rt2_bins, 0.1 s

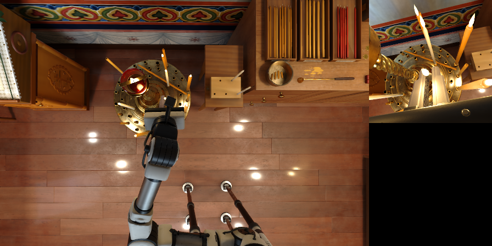R 763 254 482, 64 0 -77, -1 -100 -1, 7. Base. Camera 683 211 1173, 1 -2 -100, -4 -100 2

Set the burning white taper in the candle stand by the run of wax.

0 128 128 127 128 128 128 253 128 128 128
